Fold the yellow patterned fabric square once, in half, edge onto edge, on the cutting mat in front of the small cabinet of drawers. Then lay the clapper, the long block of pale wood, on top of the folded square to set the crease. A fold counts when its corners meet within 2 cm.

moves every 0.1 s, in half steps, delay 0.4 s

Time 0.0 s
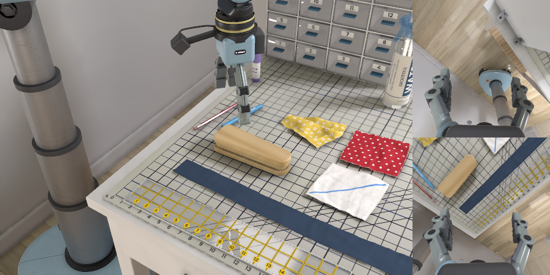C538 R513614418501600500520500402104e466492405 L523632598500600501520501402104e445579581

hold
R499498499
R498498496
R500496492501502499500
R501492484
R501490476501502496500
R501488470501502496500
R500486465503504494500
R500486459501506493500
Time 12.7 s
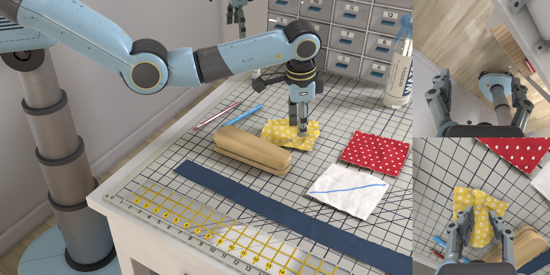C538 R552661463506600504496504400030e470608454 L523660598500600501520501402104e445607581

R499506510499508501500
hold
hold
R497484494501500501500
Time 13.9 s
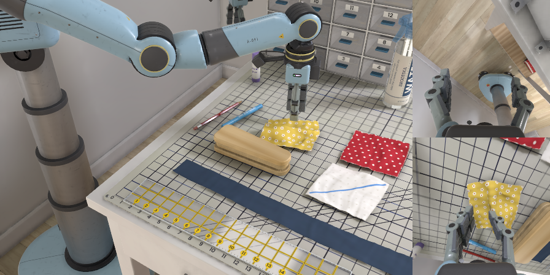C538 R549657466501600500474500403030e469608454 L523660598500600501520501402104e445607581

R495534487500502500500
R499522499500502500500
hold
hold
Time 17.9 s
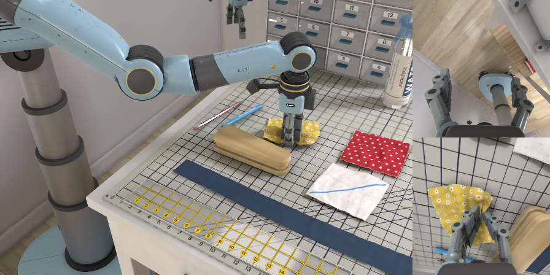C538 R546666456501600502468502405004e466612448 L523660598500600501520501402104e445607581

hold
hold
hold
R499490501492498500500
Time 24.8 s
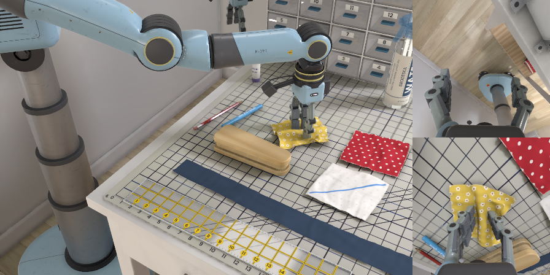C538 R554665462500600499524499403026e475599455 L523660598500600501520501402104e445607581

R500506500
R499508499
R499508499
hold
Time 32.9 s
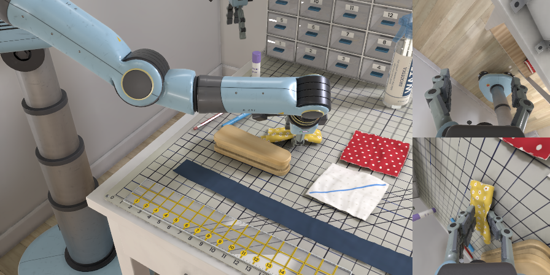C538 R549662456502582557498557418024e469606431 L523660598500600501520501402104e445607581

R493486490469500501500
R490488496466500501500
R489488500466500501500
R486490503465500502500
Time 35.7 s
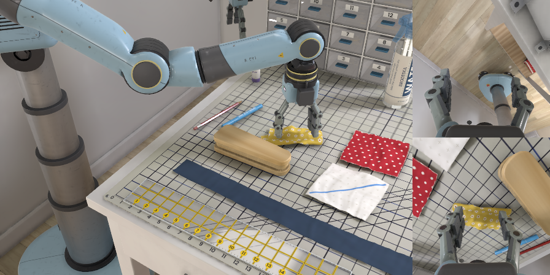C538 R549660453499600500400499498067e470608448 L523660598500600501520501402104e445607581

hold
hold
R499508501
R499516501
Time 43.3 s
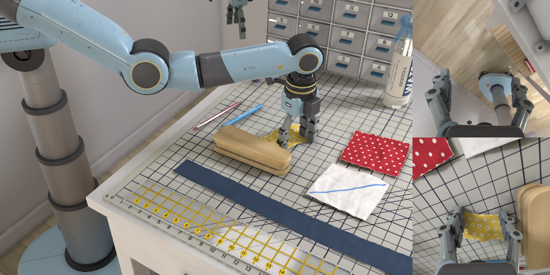C538 R548666452499600500420499440067e469609447 L523660598500600501520501402104e445607581

R497454500
R499458501
R500468500
hold
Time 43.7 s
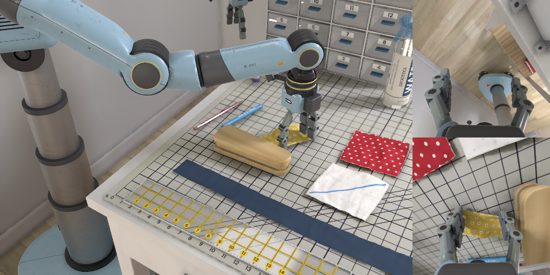C538 R548662452499600500420499440067e469609447 L523660598500600501520501402104e445607581

R499494499
hold
hold
R484498493497494497517
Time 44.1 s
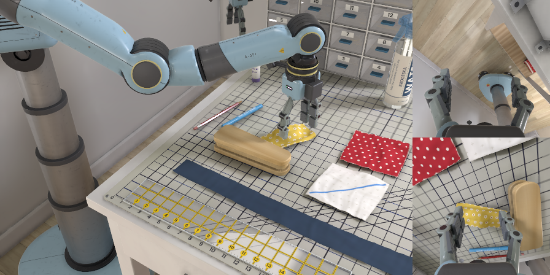C538 R548655452500600500420499440067e470608447 L523660598500600501520501402104e445607581

R464496485496488493500
R438494475493480490500
R423490468490474490500
R416490467488470489500
R420492468488470489500
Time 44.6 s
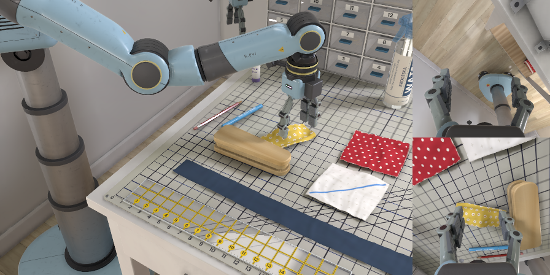C538 R546655451501600498422500438069e466612445 L523660598500600501520501402104e445607581

R434494474491476492500
R454496481494484497500
R477498489497492500500
hold
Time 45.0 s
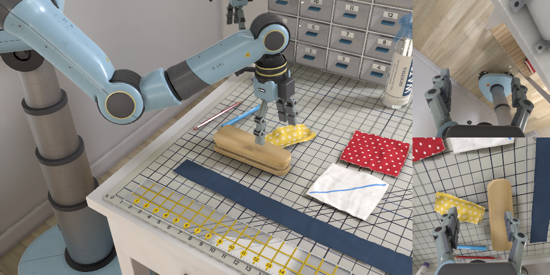C538 R531653445511599493435501424084e449626436 L523660598500600501520501402104e445607581

hold
hold
R499510501500502500500
R499522504500504500500
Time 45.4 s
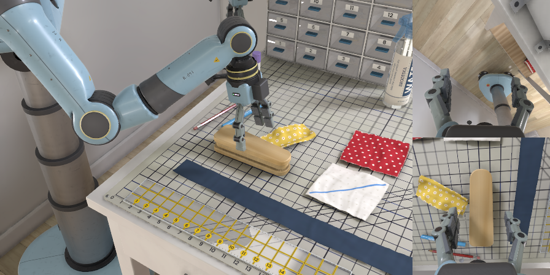C538 R523652442515598490443501418084e443628432 L523660598500600501520501402104e445607581

R499534504500506500500
R500540503500506500486
R499536501
R500526500
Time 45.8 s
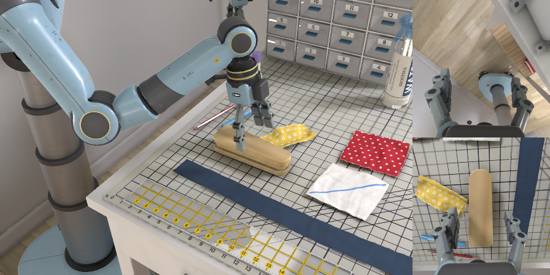C538 R523654442514599490442500419084e443629433 L523660598500600501520501402104e445607581

R500512500
hold
hold
R500500500499500499460
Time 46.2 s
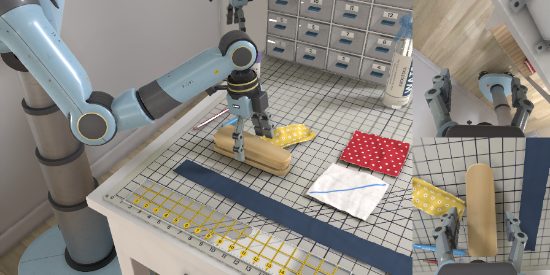C538 R523661443514599490439500420084e441630434 L523660598500600501520501402104e445607581

hold
hold
hold
R499496499
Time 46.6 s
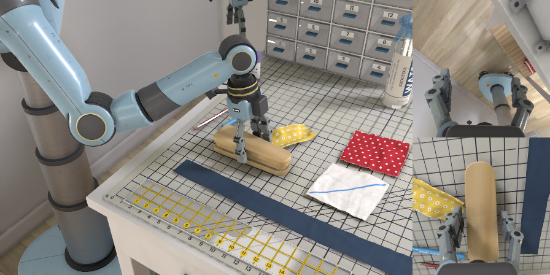C538 R523662443514598490440500420068e441630434 L523660598500600501520501402104e445607581

R499486499
R500472500
R499458501
R499450501
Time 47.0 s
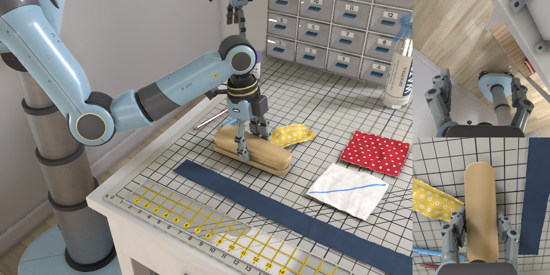C538 R523663443514598489439500420054e440630435 L523660598500600501520501402104e445607581

R500454500
R499466499
R497482500
R499492501
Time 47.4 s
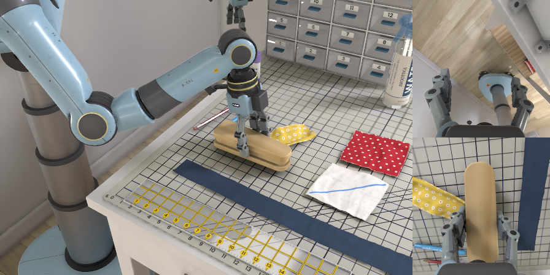C538 R523657443514598489440500420054e443629434 L523660598500600501520501402104e445607581

hold
hold
R504498504500494500500
R512498508500486500500
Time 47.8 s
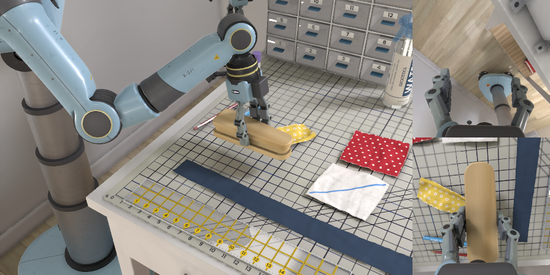C538 R523651442514598489440500420054e444628434 L523660598500600501520501402104e445607581

R519498512500476500500
R523498516500470500500
R526496519500468500500
R529496519500466500500
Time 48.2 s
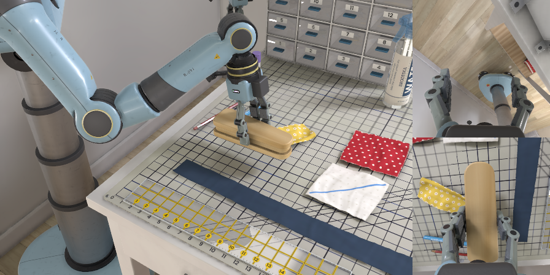C538 R524651443514598490442500419054e445628434 L523660598500600501520501402104e445607581

R530498520500464500500
R529498522500464500500
R529498522501464499500
R529496519501464499500
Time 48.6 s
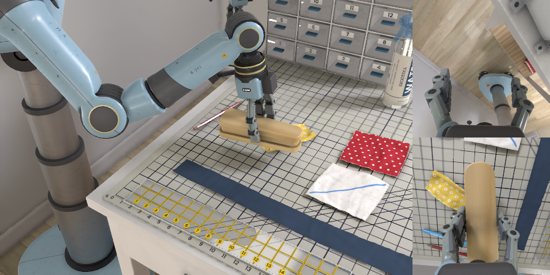C538 R529651447516598493461500408054e449626438 L523660598500600501520501402104e445607581

R530496520500464500500
R529498522500464500500
R529498522499464499500
R527500518499464499500
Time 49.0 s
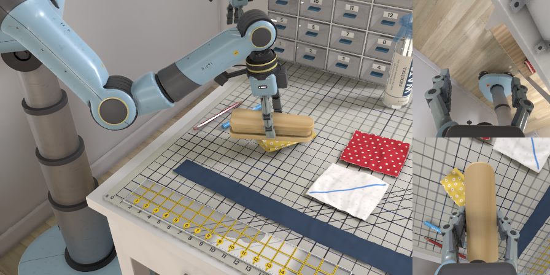C538 R535652451517599498487500401054e453623441 L523660598500600501520501402104e445607581

R526504516500466500500
R523510514501470499500
R516518509501478499500
R509524503500488500500
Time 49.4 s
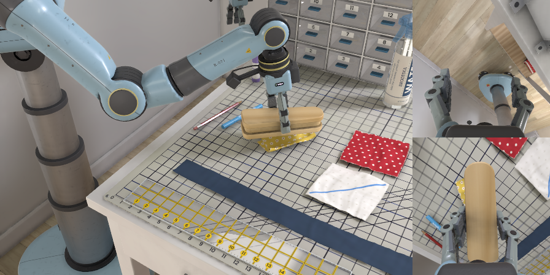C538 R542652455517599502514500401054e458620444 L523660598500600501520501402104e445607581

R503522497
R503516494
R501510493500498500500
R500506494500496500500
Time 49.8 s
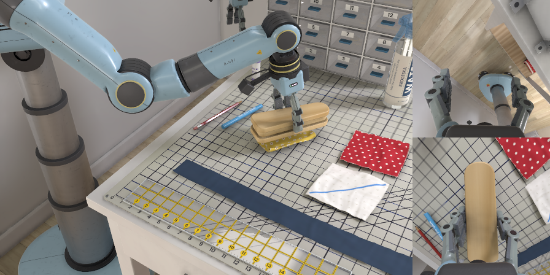C538 R546655458516599506533500406054e461618445 L523660598500600501520501402104e445607581

R498506496501492499500
R497506497500490500500
R497502497500488500500
R496500499500486500500
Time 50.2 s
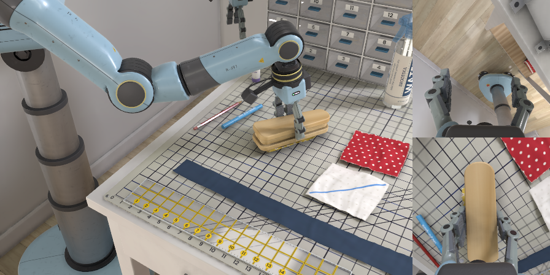C538 R547659457515599506535500406054e461618445 L523660598500600501520501402104e445607581

R496502499500484500500
R497502497500484500500
R497500497500488500500
R497500500499490499500
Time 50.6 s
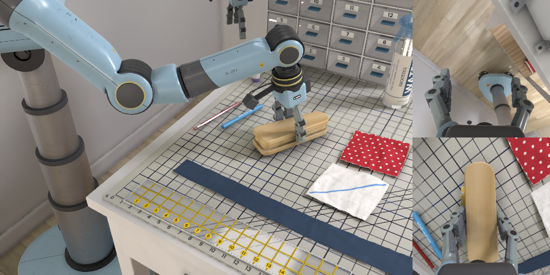C538 R547661456515599508542501409054e460618444 L523660598500600501520501402104e445607581

R497502500
R499504501500498500500
hold
hold
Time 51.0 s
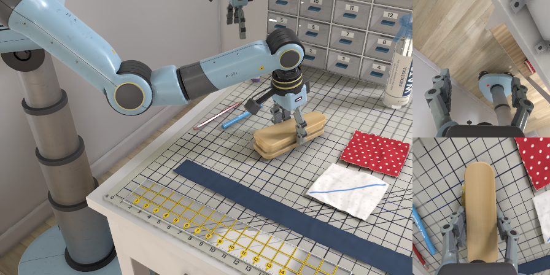C538 R546662456514599509551501414054e460618443 L523660598500600501520501402104e445607581

hold
hold
R499502499500500500526
hold
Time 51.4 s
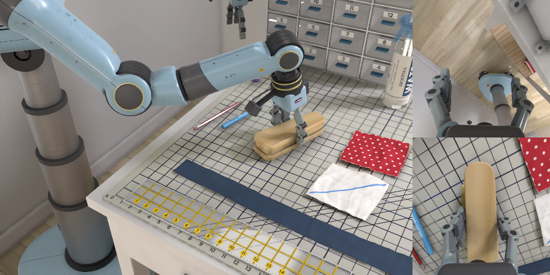C538 R546662456514599509553500415054e460618443 L523660598500600501520501402104e445607581

hold
hold
hold
hold
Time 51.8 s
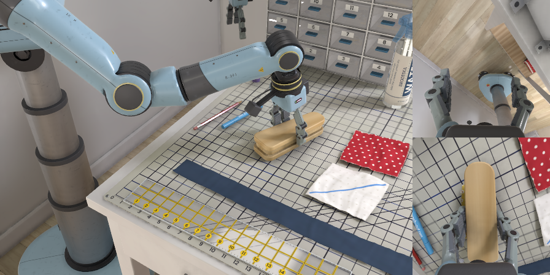C538 R546663456514598509553500415060e460618443 L523660598500600501520501402104e445607581

R499496501500500500506
R497484500
R494468497
R486450498
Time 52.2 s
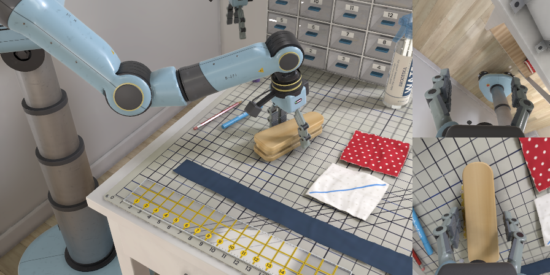C538 R546663456514599509553500415080e460618443 L523660598500600501520501402104e445607581

R476442502
R462450514
R451466525
R454480525
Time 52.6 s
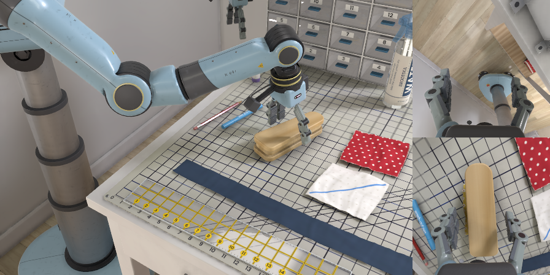C538 R545657456515598509553500415086e460618442 L523660598500600501520501402104e445607581

R465488519
R482494510
hold
hold
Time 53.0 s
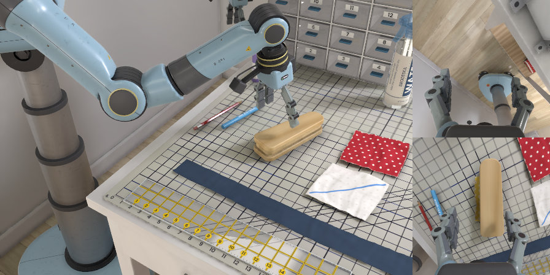C538 R537648460515598509553500415086e455622443 L523660598500600501520501402104e445607581

hold
R492482500503500497500
R484464502504500493500
R480458503505500491500
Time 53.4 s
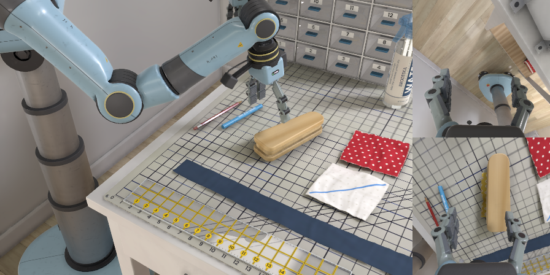C538 R534648461514599509553500415086e454623443 L523660598500600501520501402104e445607581

R483464503504500493500
R490478502
hold
hold
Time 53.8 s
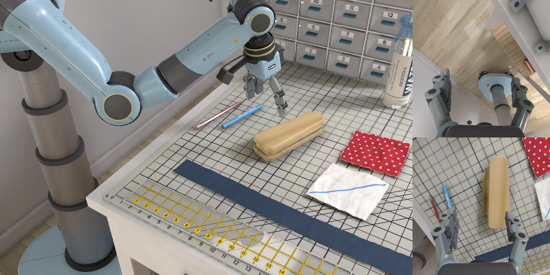C538 R532642461519598512553500415086e453624441 L523660598500600501520501402104e445607581

hold
hold
hold
hold
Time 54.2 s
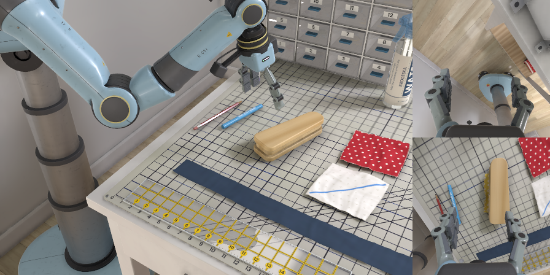C538 R531639462520597512553500415086e452624441 L523660598500600501520501402104e445607581

hold
hold
hold
hold
hold
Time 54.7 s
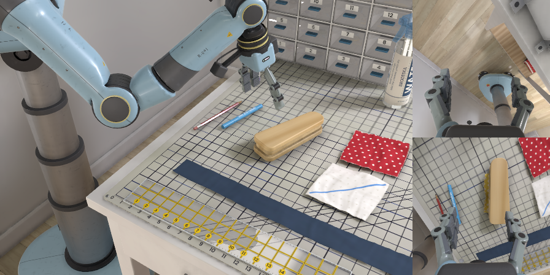C538 R531639462520597512553500415086e452624441 L523660598500600501520501402104e445607581

hold
hold
hold
hold
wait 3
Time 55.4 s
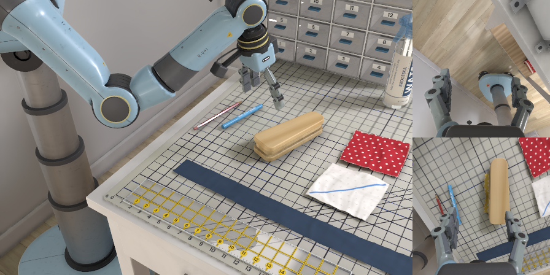C538 R531639462520597512553500415086e452624441 L523660598500600501520501402104e445607581

done
